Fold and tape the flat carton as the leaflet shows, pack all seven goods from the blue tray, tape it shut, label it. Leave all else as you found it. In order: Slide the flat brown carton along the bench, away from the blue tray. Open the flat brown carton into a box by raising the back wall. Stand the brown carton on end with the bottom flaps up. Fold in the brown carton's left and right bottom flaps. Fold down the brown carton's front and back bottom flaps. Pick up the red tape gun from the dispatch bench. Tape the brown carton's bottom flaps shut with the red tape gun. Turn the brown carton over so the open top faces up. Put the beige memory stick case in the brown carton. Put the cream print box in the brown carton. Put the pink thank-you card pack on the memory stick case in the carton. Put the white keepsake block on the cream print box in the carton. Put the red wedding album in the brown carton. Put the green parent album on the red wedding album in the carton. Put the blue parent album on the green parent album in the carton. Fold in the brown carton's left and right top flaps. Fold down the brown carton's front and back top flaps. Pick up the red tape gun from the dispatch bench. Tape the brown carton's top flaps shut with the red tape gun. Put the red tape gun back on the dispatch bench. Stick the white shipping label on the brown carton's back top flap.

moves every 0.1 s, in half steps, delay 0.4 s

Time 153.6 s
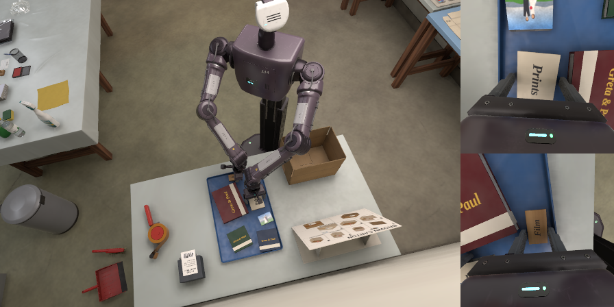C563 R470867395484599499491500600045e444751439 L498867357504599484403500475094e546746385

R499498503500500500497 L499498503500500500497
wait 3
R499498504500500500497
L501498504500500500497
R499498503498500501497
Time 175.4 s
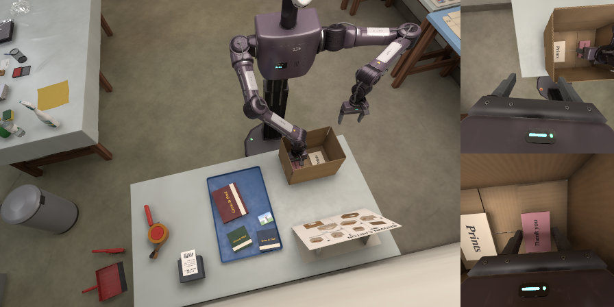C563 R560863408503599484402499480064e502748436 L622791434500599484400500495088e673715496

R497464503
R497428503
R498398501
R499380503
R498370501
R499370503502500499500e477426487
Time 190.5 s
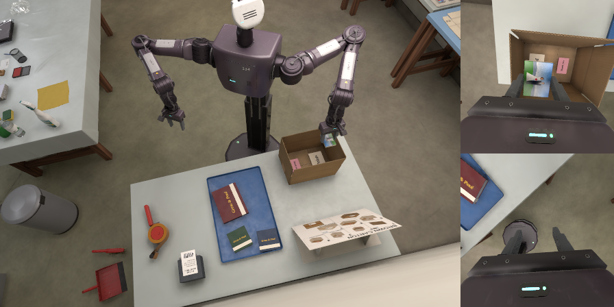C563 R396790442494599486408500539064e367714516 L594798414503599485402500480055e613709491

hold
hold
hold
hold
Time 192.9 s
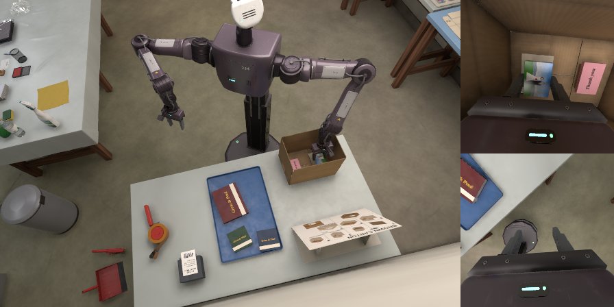C563 R395790442494599486408500539064e366714517 L594856414503599485402500480055e619719453

L499498503
hold
hold
hold
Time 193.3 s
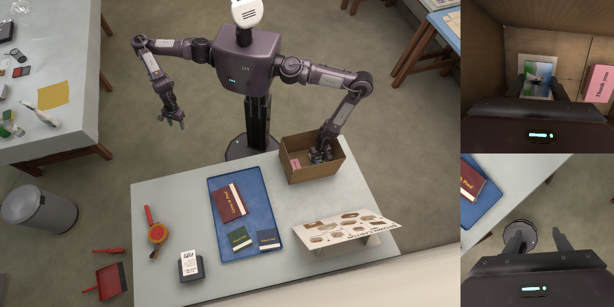C563 R395790442494599486408500539064e366714517 L594863414503599485402500480055e615723438

hold
hold
hold
hold
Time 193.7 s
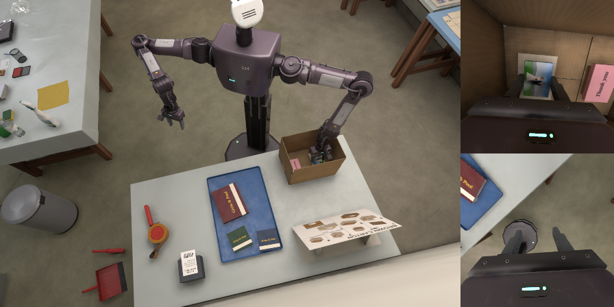C563 R395790442494599486408500538064e366714517 L594863414503599485402500480055e615723438

hold
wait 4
L498500501
hold
hold
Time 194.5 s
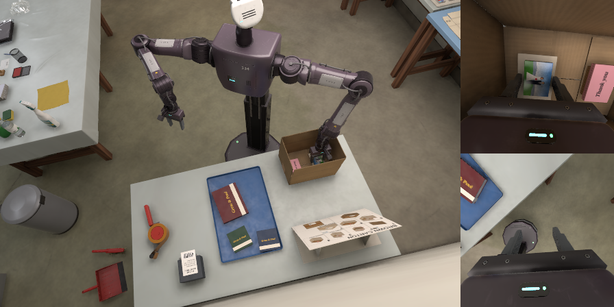C563 R395790442494599486408500539064e366714517 L594863414503599485402500480064e615723438

hold
L499466503e515482537
Re501496497 L499430503e523456573
L501400504e516436583
L501382504e508428590
L501370502
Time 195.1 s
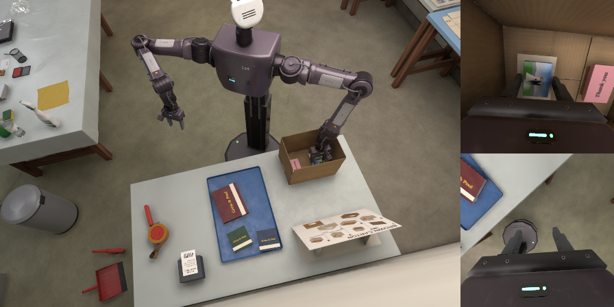C563 R395790442494599486408500539064e366714517 L594863414503599485402500480064e615723438

L500368500
L501370502e482442589
R501500502 L497374499e478452584
R511500502500502500500 L483390489500504500500
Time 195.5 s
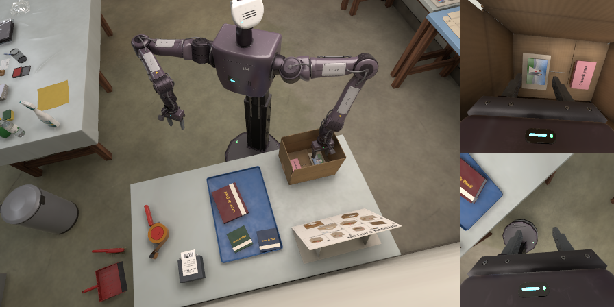C563 R395790443493599486408499539064e366715517 L594843414503599485402500480064e618710456

R523500505499504498500 L466414474503510501500
R541500503499508498500 L441448446503520501500
R558500501499512498500 L418478422503526501500
R565500499499512496500e499480454 L406494411505528502500e524562373
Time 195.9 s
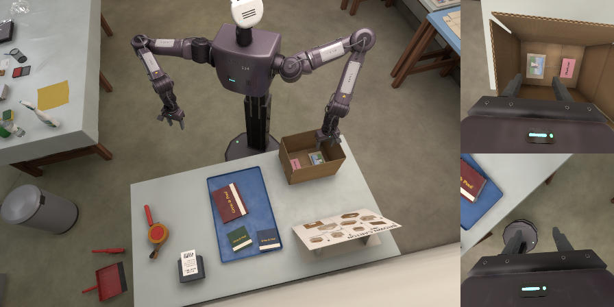C563 R395790442494599486408500538064e366714516 L593814414503599484402500480064e615697477

R568502496499512496506e503470446 L403494413505530502506e511574365
R570502493501512496500e507466428 L398492419503532503500
R570502489501512496516e512458418 L397492427503532503516
R573502479498514494500e525460405 L393490433503532501500
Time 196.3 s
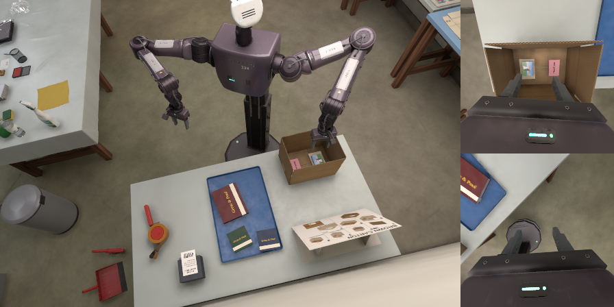C563 R403791443494599486410501544064e366713511 L581801403501599485400500494064e616698468

R573502473498514494524e532470402 L393490439503532501519
R565502467501512496500 L403492451501528504500e444546403
R555502469501510496500 L418494463501524502500e445510419
R551500470499510496500 L425492466500524500500e444496428
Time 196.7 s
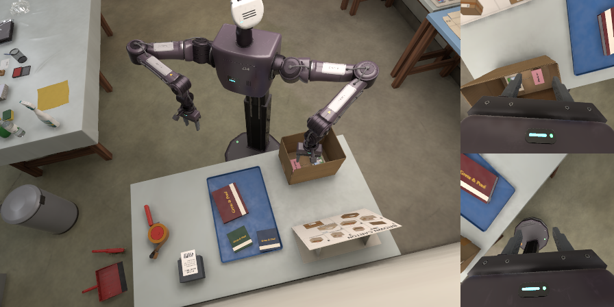C563 R419791440495599486415503552064e367705495 L559800384495599490402497518069e615715439

R559500457499512496500 L412490466503530501500e429494423
R572502438500516494500 L391490465505536502500e410488417
R578504418500518494503e575484411 L380490463503540503503e400470422
R576504406498516494500e582482419 L382490469503540503500e396452436
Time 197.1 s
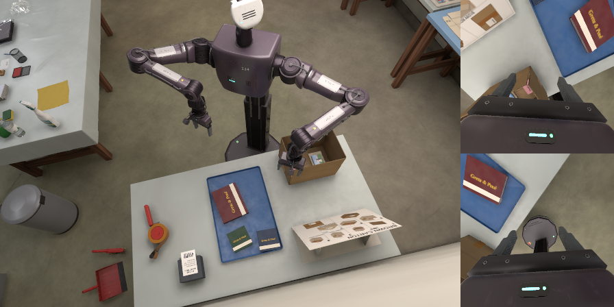C563 R433792433497599486420506560088e374700476 L538799372492599493408496539088e603724417

R569502400498516494500e578500431 L390488481503540503500e396446449
R563502398500516494500e576514438 L397486491503540503500e398448461
R557502394498516494500 L402486498503540503500e397454472
R552502393499516496500 L407488500503538503500e402474479
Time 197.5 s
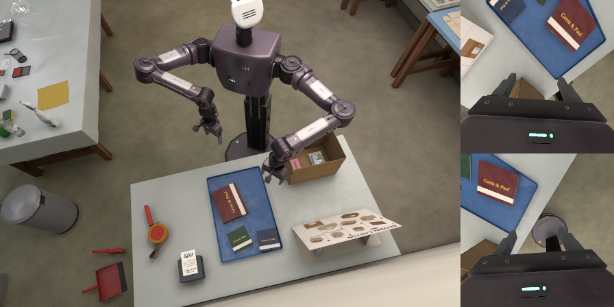C563 R449793419499599487428508569088e387698457 L515797363490599498421493561088e585720400

R535500429499512496500 L437492502503524503500e432494487
R512498475497504499500 L478496503501508502500
hold
hold
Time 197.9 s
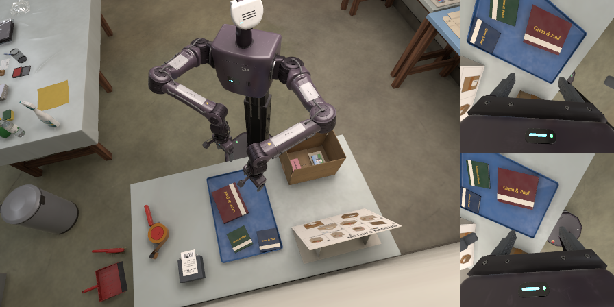C563 R464794395501599487438511578091e405699443 L492795359489599505444489582091e563709391

L499498504500500500500
hold
R496500499
R493502498
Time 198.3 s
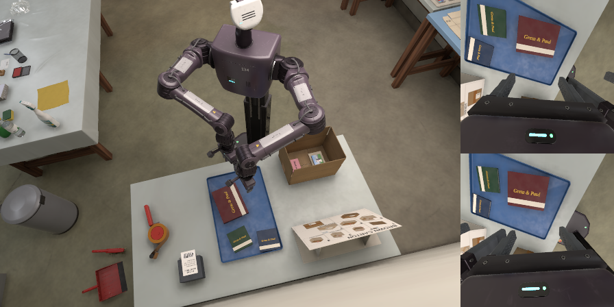C563 R469794385501599487442512581091e413701439 L484794359488599508454488588091e556708390

R496500499
hold
hold
hold
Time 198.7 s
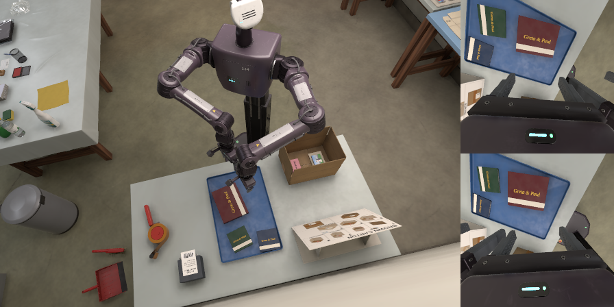C563 R468794386501599486442512580091e413701439 L484794359488599508454488588091e555708390

hold
B505506492
B515516479
B526526465
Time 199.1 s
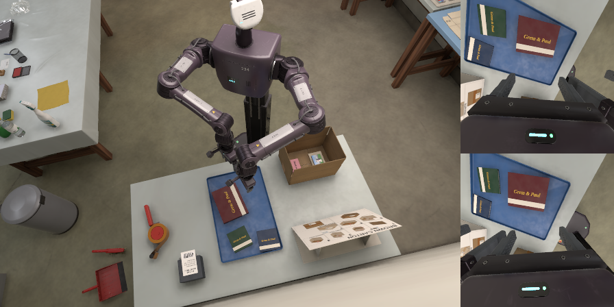C563 R468794385501599486442512580091e412701439 L484794359488599508454488588091e555708390

B531532458
B531532459
B525525467
B515515480
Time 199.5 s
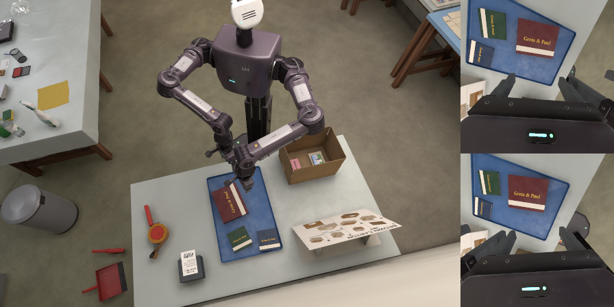C563 R466793384501599485444513582091e413701438 L481793357488599507457488589091e554708384

hold
hold
hold
hold
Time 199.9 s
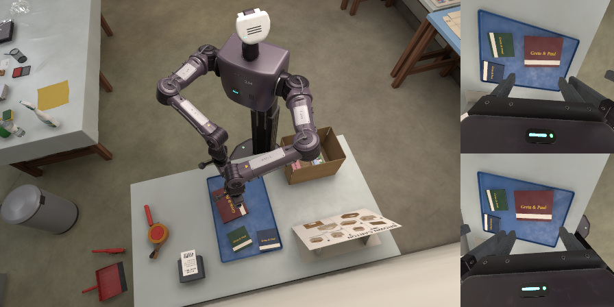C563 R459795368499599487454511588091e412701431 L471796339489599510467487594091e546708362

hold
hold
hold
hold
